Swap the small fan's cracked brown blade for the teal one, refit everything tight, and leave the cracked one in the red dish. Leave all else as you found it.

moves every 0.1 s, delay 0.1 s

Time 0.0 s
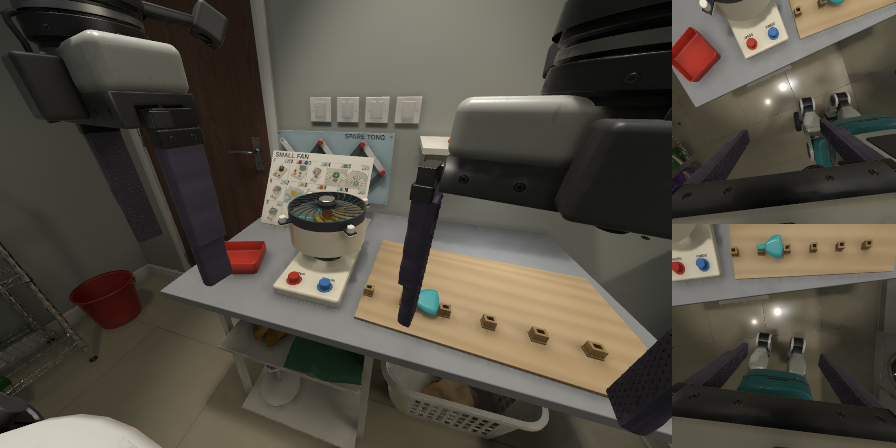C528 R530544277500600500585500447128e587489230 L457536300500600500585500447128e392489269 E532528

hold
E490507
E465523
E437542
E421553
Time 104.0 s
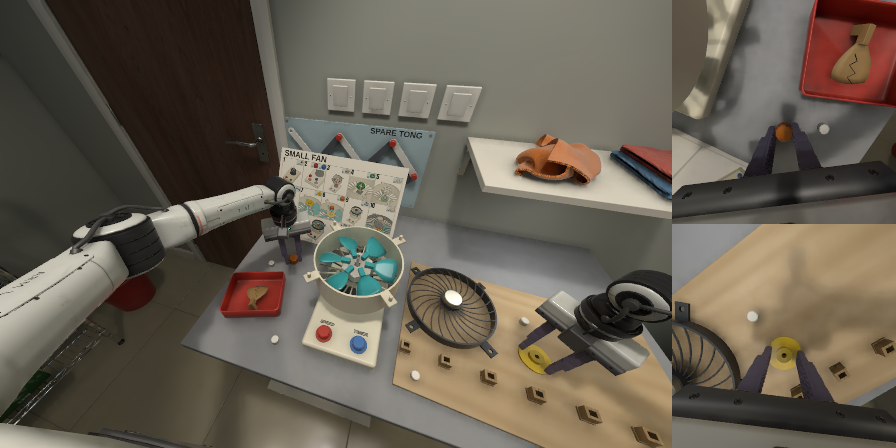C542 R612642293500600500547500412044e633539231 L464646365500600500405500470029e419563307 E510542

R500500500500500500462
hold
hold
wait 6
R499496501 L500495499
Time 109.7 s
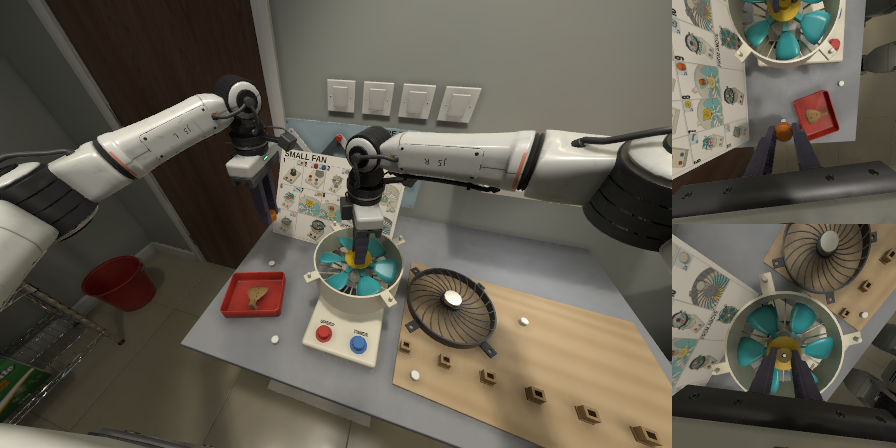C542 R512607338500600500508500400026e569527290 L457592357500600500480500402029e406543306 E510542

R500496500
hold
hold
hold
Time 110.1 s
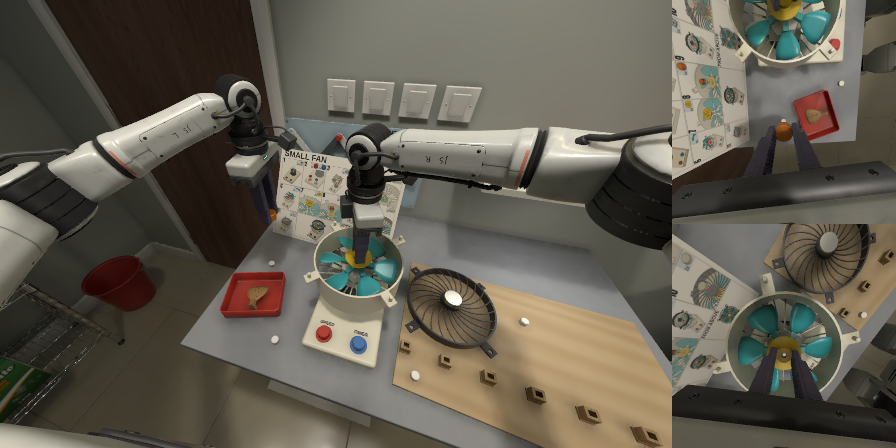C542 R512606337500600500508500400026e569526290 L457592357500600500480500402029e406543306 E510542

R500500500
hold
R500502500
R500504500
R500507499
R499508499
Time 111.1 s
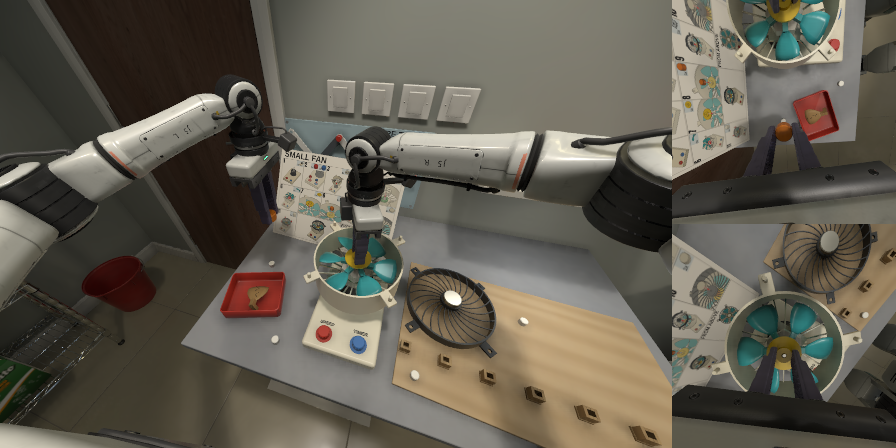C542 R512607338500600501508501400026e569527290 L457592357500600500480500402029e406543306 E510542

R500510499
R499508499
R499504499
R499500499
R499498499
R500496500
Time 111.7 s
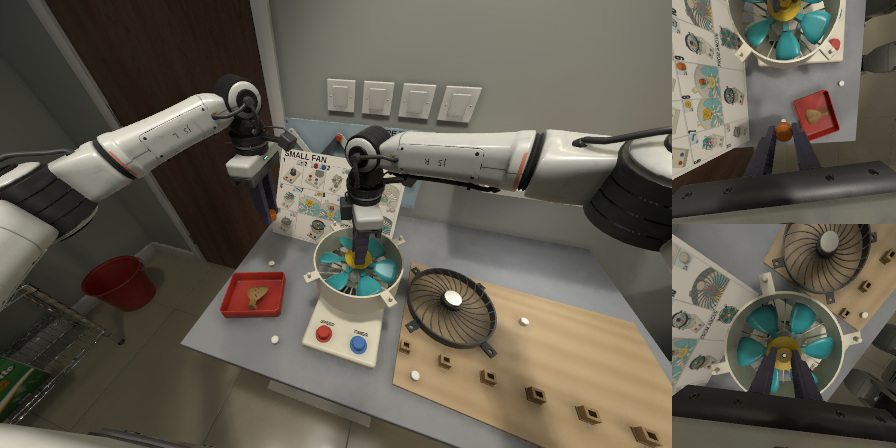C542 R512607337500600500508500400026e569526290 L457592357500600500480500402029e406543306 E510542

hold
hold
hold
hold
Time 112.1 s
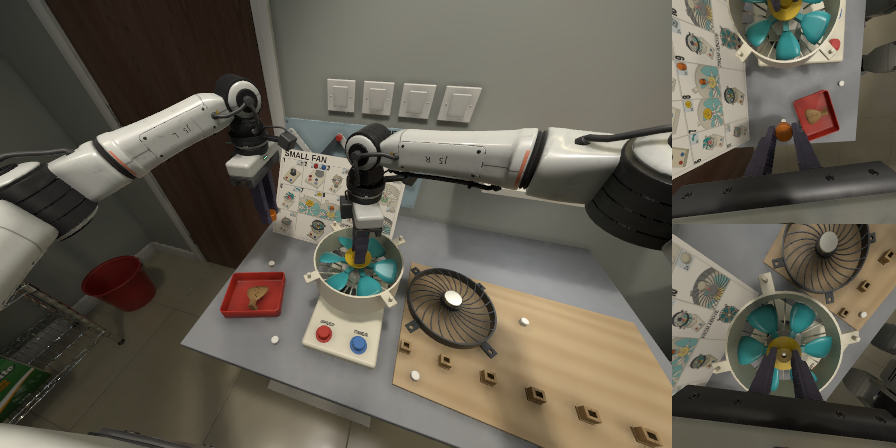C542 R512606337500600500508500400026e569526290 L457592357500600500480500402029e406543306 E510542

hold
R500502500
R500504500
R500506500
R500508500
R500508500
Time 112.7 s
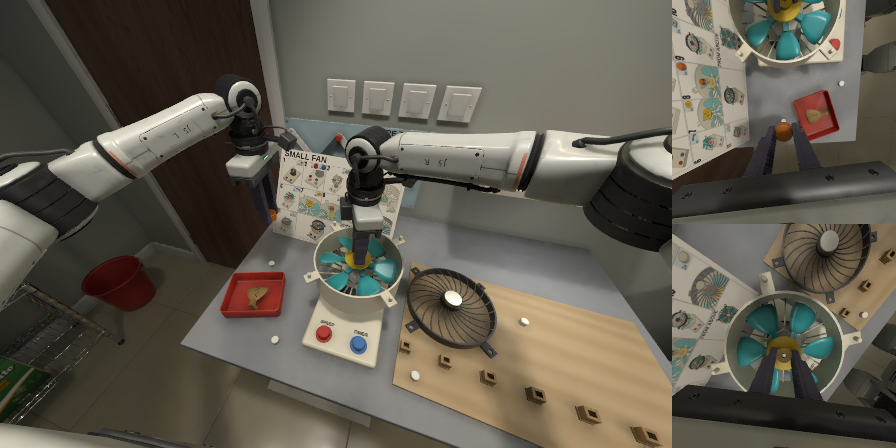C542 R512607337500600500508500400026e569527290 L457592357500600500480500402029e406543306 E510542

R500505500
R500502500
R500501500
hold
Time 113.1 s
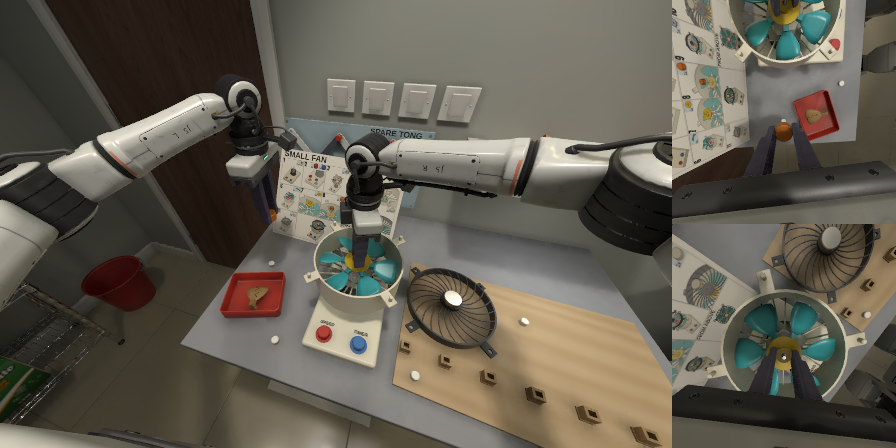C542 R512609337500600500508500400026e569528290 L457592357500600500480500402029e406543306 E510542

hold
R500500500500500500518
hold
hold
hold
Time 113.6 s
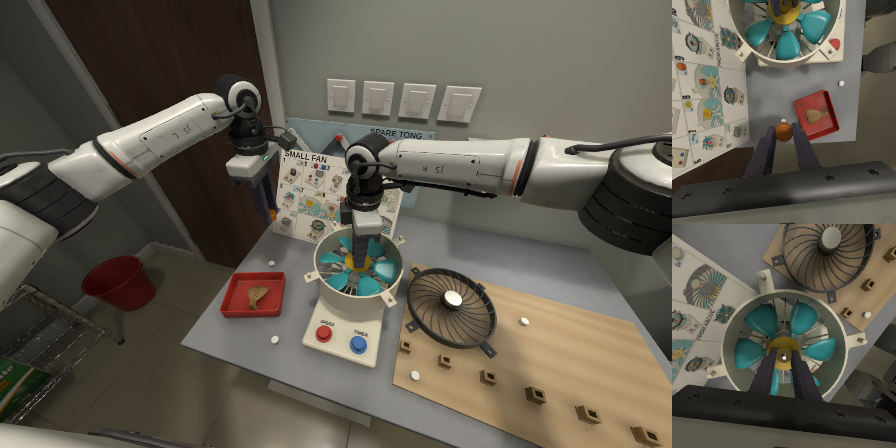C542 R512610337500600500508500400026e569528290 L457592357500600500480500402029e406543306 E510542

hold
hold
R500499500 L501500500
R500494500 L507501498
R501487500500499500526 L514502495
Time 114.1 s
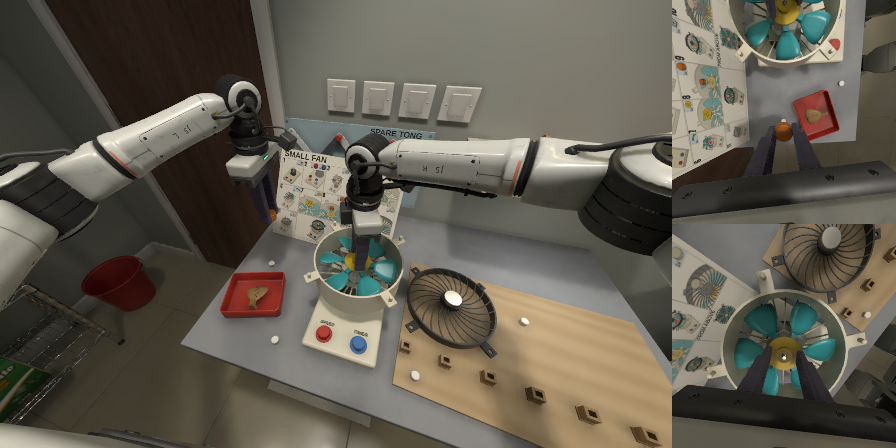C542 R512609337500600500508500400044e569528290 L458592357500600500480500402029e406543306 E510542

R503478499500496500500 L526503490
R506473498500492500500 L537505486
R517477496500488500500 L543506484
R528486494500484500500 L545506483
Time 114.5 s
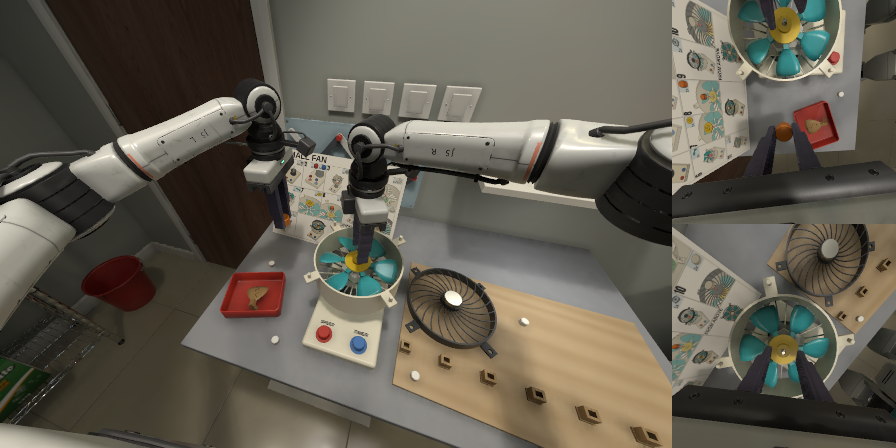C542 R513601337500600500515500401044e571524289 L468594353500600500480500402029e411544308 E510542

R536494493500483500500 L545505483
R540499491499482500500 L545505484
R542500490499482500500 L545506484
R542501490500483500500e534498484 L544506484
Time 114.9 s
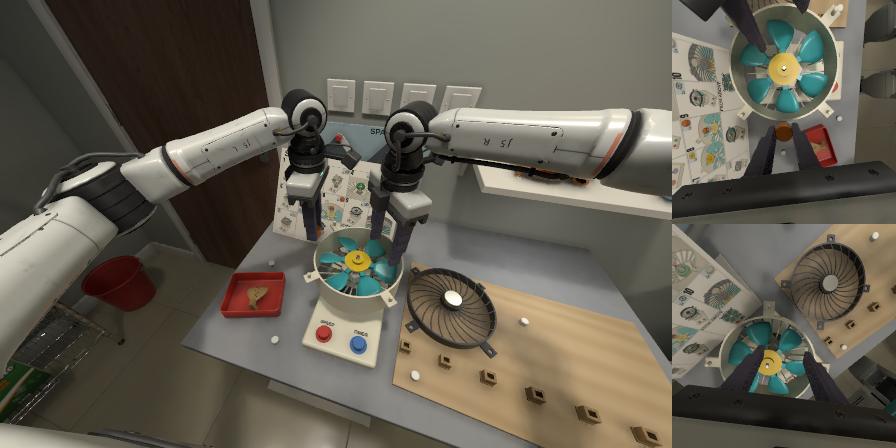C542 R528597334500600500540501408070e585522285 L488596346500600500480500402029e424545311 E510542

R540504491500483500500 L543505484
R538509492499482499500 L540505485
R534518493499482499500 L530504489
R531526493500483500500 L518503494
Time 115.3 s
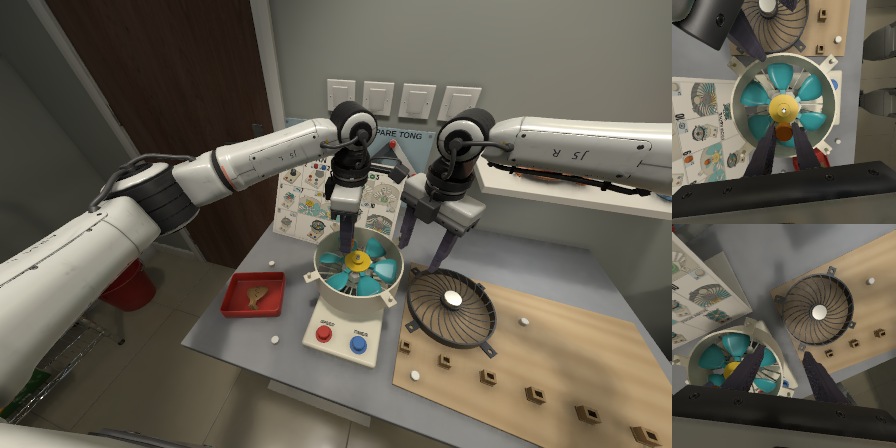C542 R546599330500600500563501422070e599523277 L507599339500600500480500402029e438546313 E510542

R529530493500483500500 L508501497
R528531494500483499500
R527532495500482499500
R527532494500482500500
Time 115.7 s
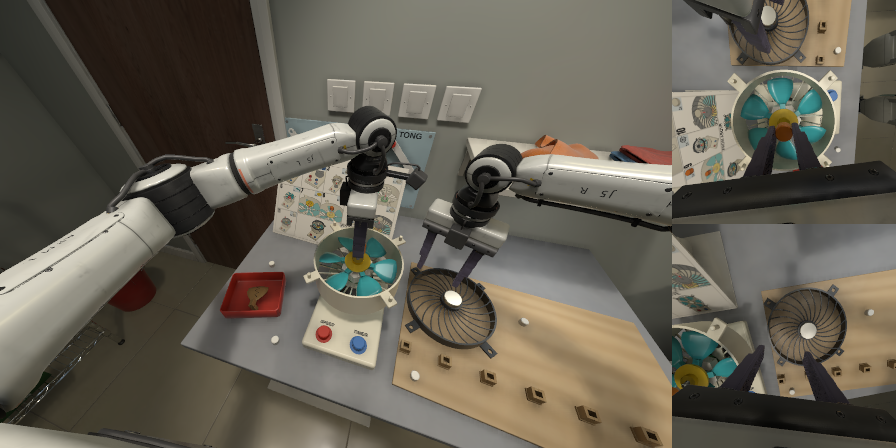C542 R559611327500600500581500441070e608530272 L512600337500600500480500402029e442546313 E510542

R527531494500483500500
R525528494500485500500
R519521496500489500500 L500500500
R512513497500493500500
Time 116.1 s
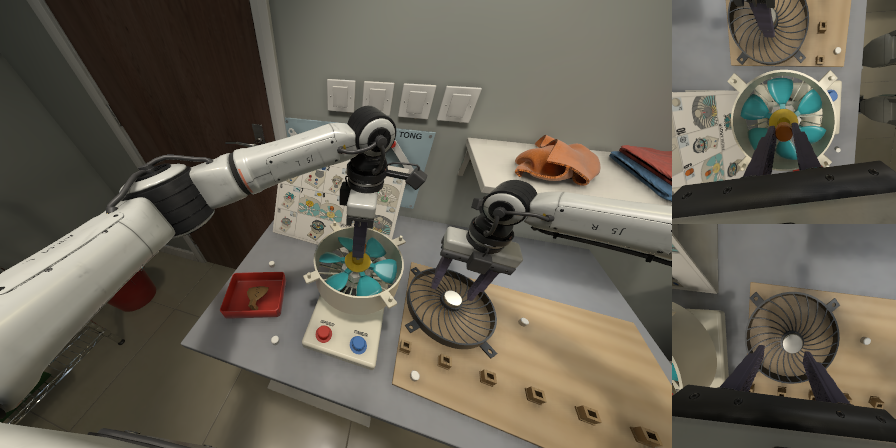C542 R571625324500600500593500464070e614536267 L512600337500600500480500402029e442547313 E510542

R505506499500496499500
R501502500500499499500
hold
hold
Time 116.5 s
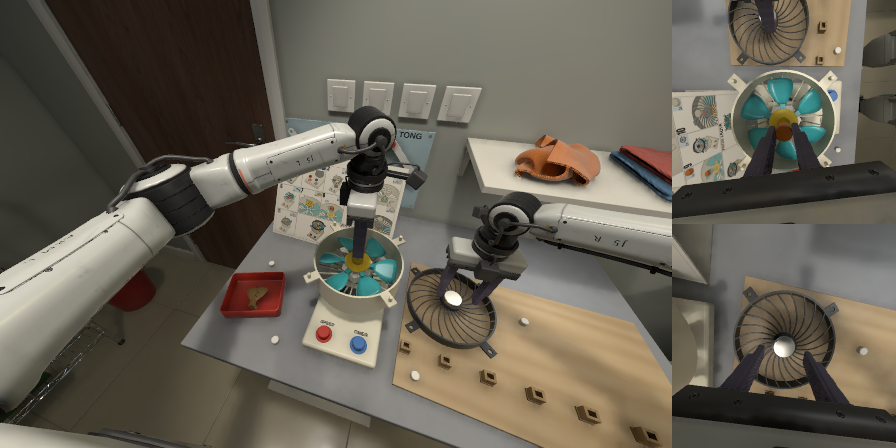C542 R574629324500600500596500471070e615538265 L512600337500600500480500402029e442547313 E510542

R500504502e497498502 L500502500
R501510504 L500505500
R501516504 L500509500
R501519503 L500511500
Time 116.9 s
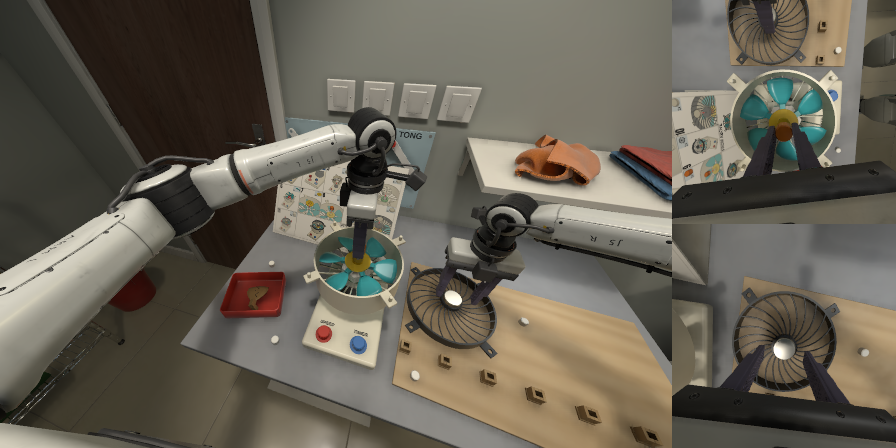C542 R574631324500600500596500471070e615538266 L512600337500600500480500402029e442547313 E510542

R501515502 L500511500
R500509501 L499510500
R500504500 L499508500
L500505500
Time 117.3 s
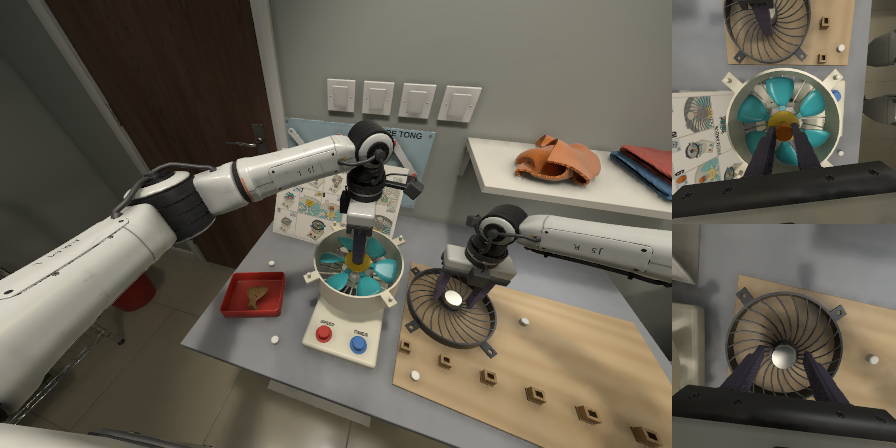C542 R574637325500600500596500471070e613541268 L512605337500600500480500402029e442549312 E510542

L500502500500500501500
hold
R500500500500500500460
R500500500500500500460
R500500500500500500460
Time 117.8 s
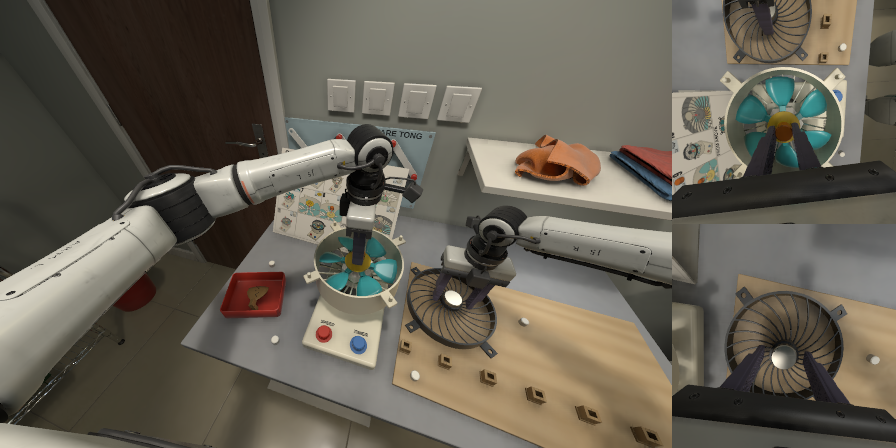C542 R575637325500600500596500471070e613541268 L512606337501600500480500402029e442550312 E510542

hold
R500500501500500500460
R500500501500500500490
R500500500500500500490
R500500500500500500490
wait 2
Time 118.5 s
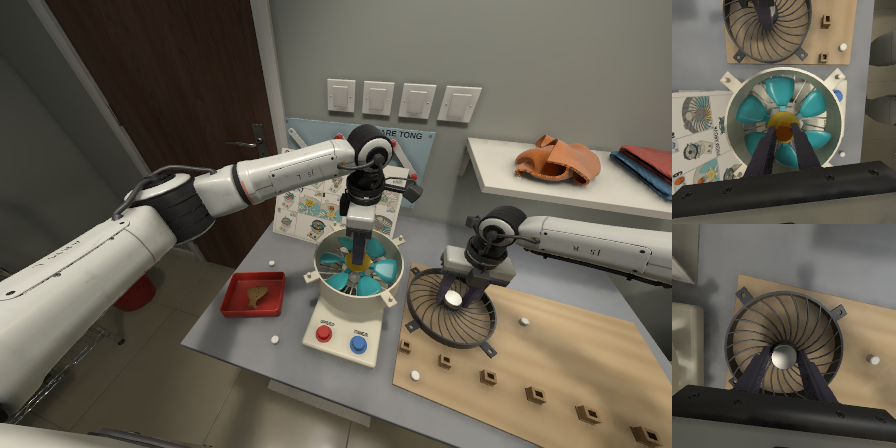C542 R574637325500600500596500471050e613541268 L512606337500600500480500402029e442550312 E510542

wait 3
R500495500 L500501500500523500500
R500487499 L500501500500545500500
R501472498 L500501500500552501500
R503459496 L500501500500553501500
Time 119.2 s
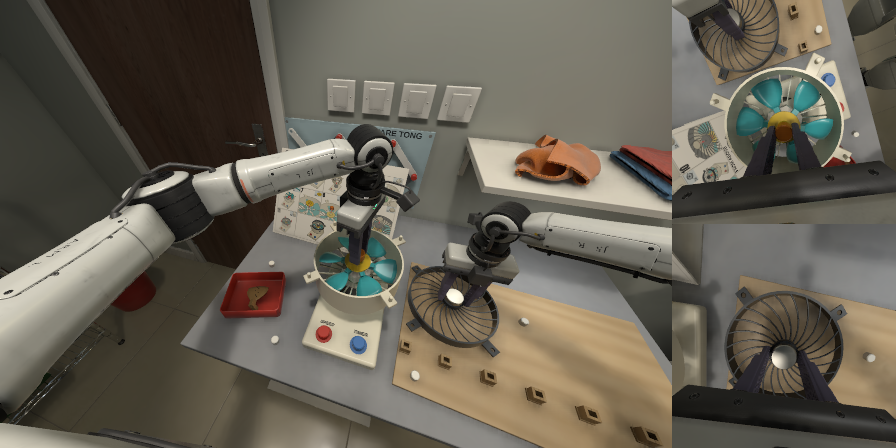C542 R575633325500600500596500471050e614540267 L512606337501600500441500419029e441549312 E510542

R505451494 L500501500500553500500
R505448492 L500501500500553500500
R504448492e506476489 L500501500500553501500
R504452493e505478489 L500501500500553500500
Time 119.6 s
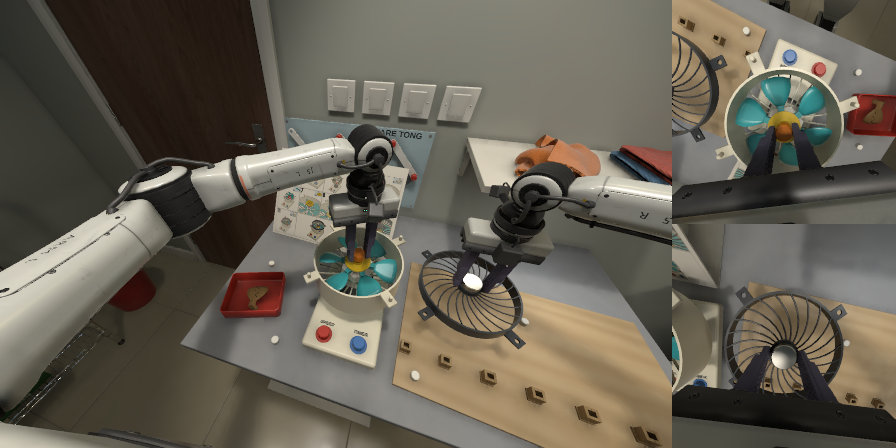C542 R576612322500600500596500471050e618532262 L512606337500600500401500487029e441547313 E510542

R503464495e503485492 L500501500500553500500
R502478497 L500501500501553500500
R501490499 L500501500500553500500
L500501500500553500500
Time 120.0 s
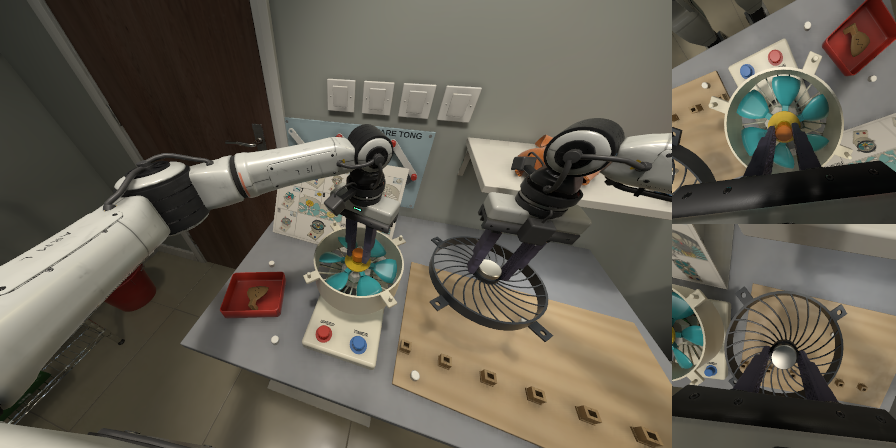C542 R578598320500600500596500471050e620525258 L512606337500600500422500563029e441546313 E510542

L500501500500553500500
L499501500500553500500
L499501500501552500500
L499501500501552500500
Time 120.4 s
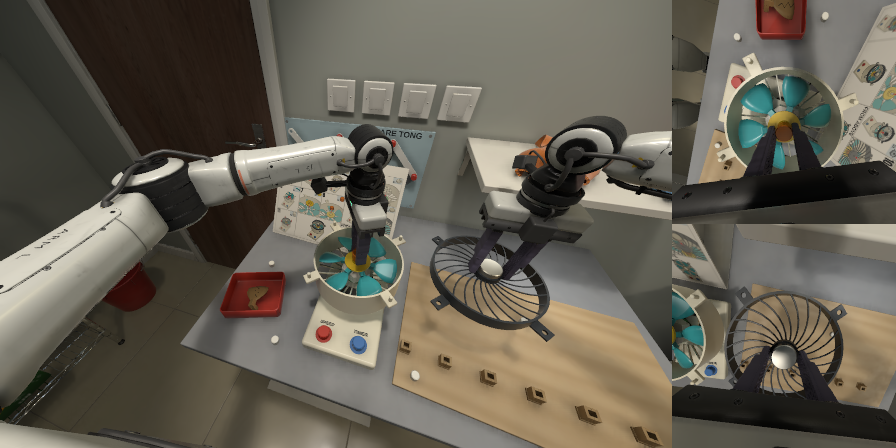C542 R578598320500600500596500471050e620524258 L512606337500600500491500600029e441544313 E510542

R499499500 L500501500500553500500
L500501500501553500500
L500501500501553500500
L499501500500553500500
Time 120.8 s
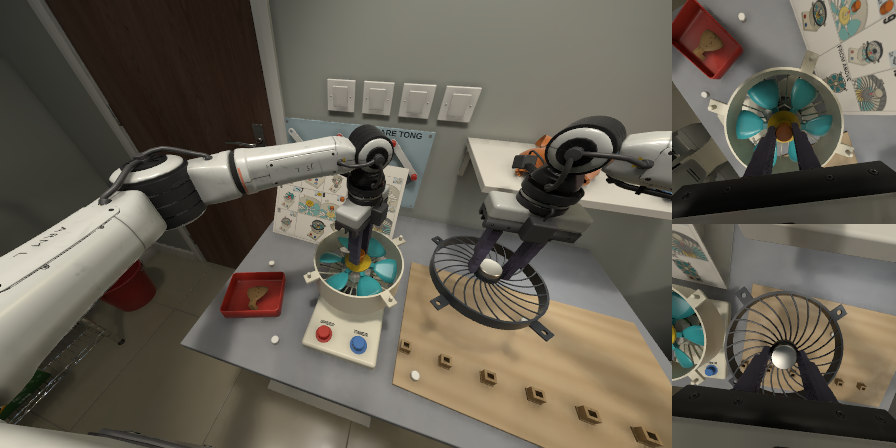C542 R578598320500600500596500471050e620524258 L512606337500600500566500576029e441543313 E510542

L499501500500553500500
L500501500500553500500
L500501500500553500500
L500501500500553500500
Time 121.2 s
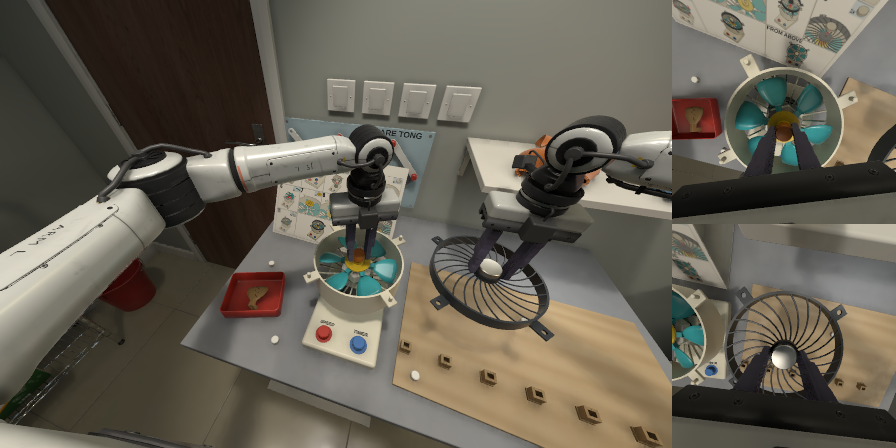C542 R577598320500600500596500471050e620524258 L512606337500600500600500505029e441542313 E510542

L500501500500553500500
L500501500500549500511
L500501500500530500500
L500501500500511500500
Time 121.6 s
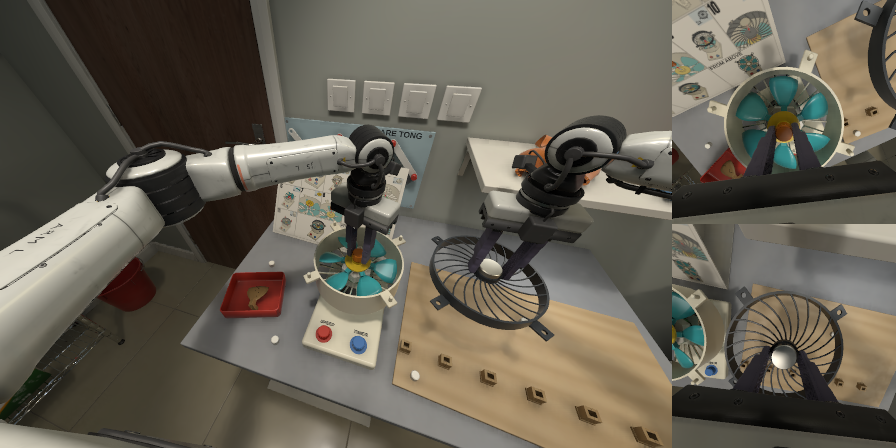C542 R578598320500600500596500471050e620524258 L512606337500600500577500437029e441542313 E510542

hold
hold
hold
L500500500500496500500
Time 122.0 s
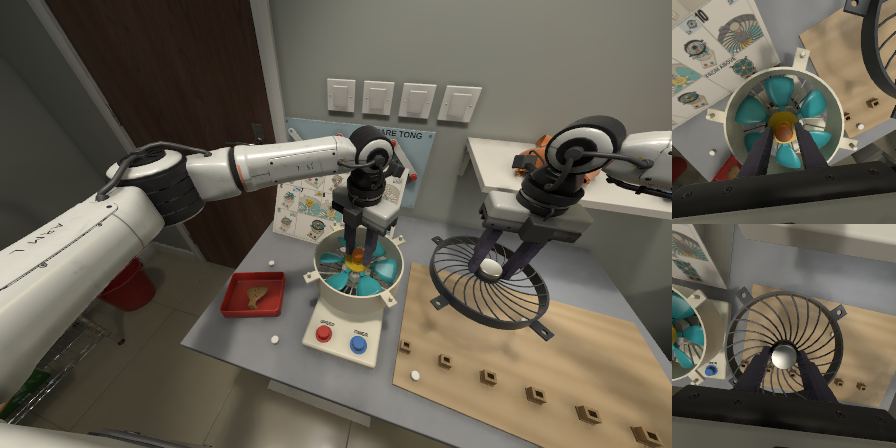C542 R578598320500600500596500471050e620524258 L512607337500600500574500433040e441542313 E510542

L500500500500477500500
L500500500500457500500
L500499500500449500500
L500500500500448500500
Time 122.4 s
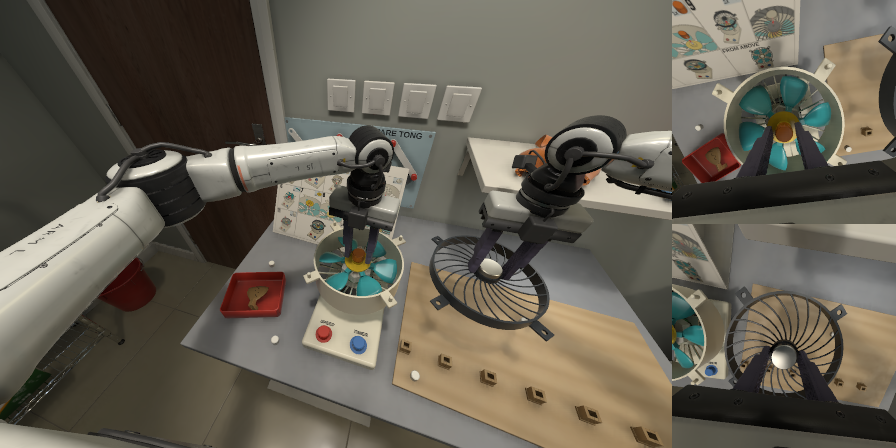C542 R578598320500600500596500471050e620524258 L512607337500600500596500471040e441542313 E510542

L500500500500447500500
L500500500500447500500
L500500500500447500500
L500500500500447500500
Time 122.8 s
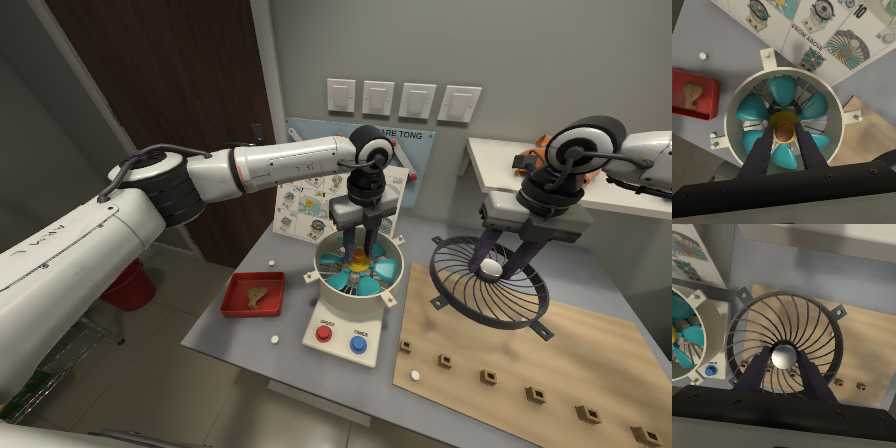C542 R578598320500600500596500471050e620524258 L512607337500600500587500549040e441542313 E510542

L500500500501447500500
L500500500501447500500
L500500500500448500500
L500500500500448500500
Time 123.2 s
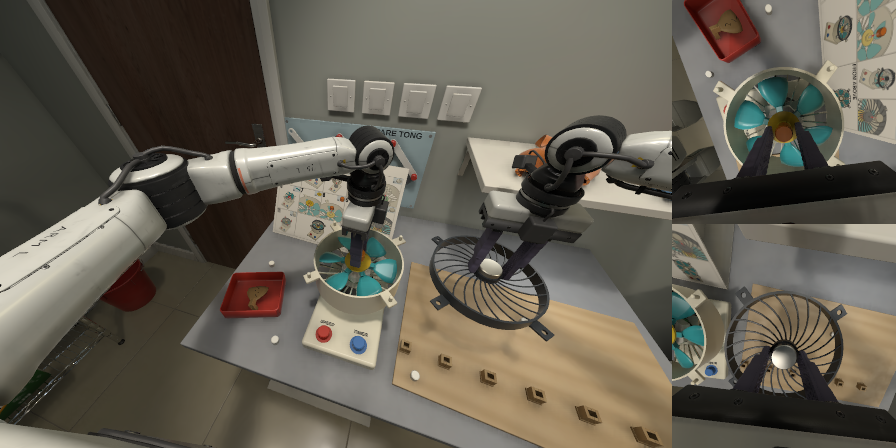C542 R578598320500600500596500471050e620524258 L512607337500600500525500597040e441543313 E510542

L500500500500447500500
L500500500500447499500
L500500500500447499500
L500500500500447500500
